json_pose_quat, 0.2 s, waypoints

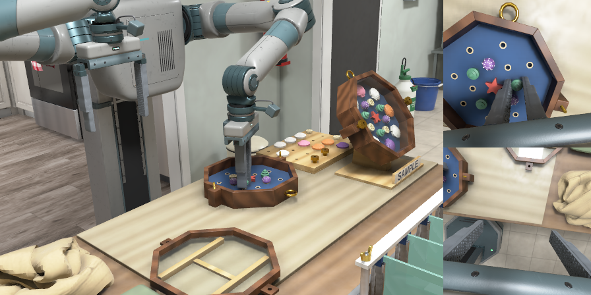R 463 -381 266, 0 0 -100, 0 -100 0, 128. L 572 -101 48, 0 0 -100, 38 -92 0, 21. Base. Camera 1359 -962 566, -66 66 -34, 72 69 -5
{"right": {"position": [0.463, -0.381, 0.266], "rotation": [0.000, -1.000, 0.000, 0.001], "gripper": 0.128}, "left": {"position": [0.572, -0.101, 0.048], "rotation": [0.001, -0.981, -0.196, 0.000], "gripper": 0.021}, "base": [0.000, 0.000, 0.000]}

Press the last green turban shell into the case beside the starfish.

{"left": {"position": [0.571, -0.101, 0.026], "rotation": [0.001, -0.980, -0.197, 0.000], "gripper": 0.011}}
